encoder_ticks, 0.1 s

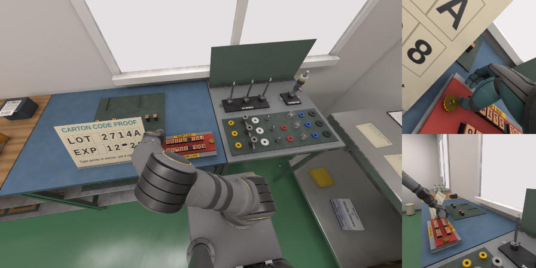R joints -88 44 -45 112 -12 16 75, 410 290 45, 0 0 -100, 99 -11 0, 32, tips 13 21 103, 18 65 105, 3 65 105. Torso joints 588. Base. Head -9 57. Camera 8 149 707, 53 -8 -84, -15 -99 0
1043,2545,1540,3320,1907,2233,2902,32,13,21,103,18,65,105,3,65,105,588,0,0,2048,1951,2701

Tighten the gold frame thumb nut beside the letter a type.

1006,2549,1532,3322,1912,2249,2924,38,11,14,104,18,66,105,3,65,105,588,0,0,2048,1951,2701
